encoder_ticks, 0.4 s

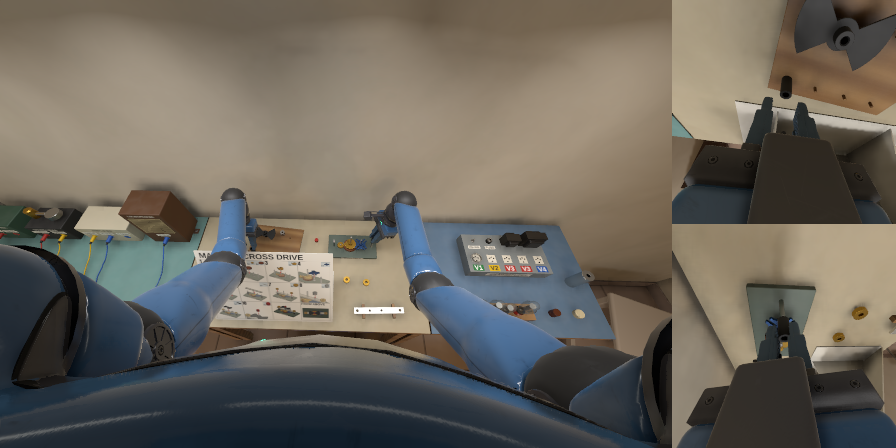R joints -5 25 57 17 -87 75, 554 -104 92, -10 29 -95, -95 -32 0, 15. L joints 20 28 49 -5 -94 -16, 486 383 71, -30 -2 -95, 6 -100 0, 29. Torso joints 831. Base. Camera 98 6 941, 51 5 -86, 9 -100 0
1986,2334,2702,2246,1060,2904,15,2275,2367,2602,1994,980,1866,29,831,0,0,2048

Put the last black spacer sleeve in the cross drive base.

1986,2361,2586,2249,1143,2878,0,2274,2405,2482,1993,1059,1874,0,831,0,0,2048
